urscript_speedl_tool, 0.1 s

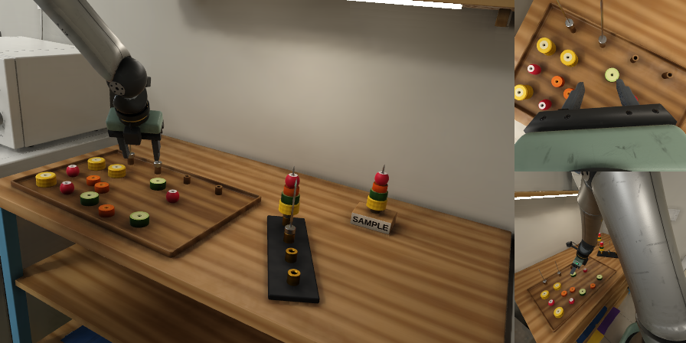R -241 350 965, 0 87 50, 100 0 1, 60. Base. Camera 454, 3 36 93, 100 -8 0

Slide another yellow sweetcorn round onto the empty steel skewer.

speedl(in_tool([0.155, -0.149, 0.082, 0.19, 0.06, -0.22]), a=5)
rq_move(116)
set_base([0.000, 0.000, 0.00])
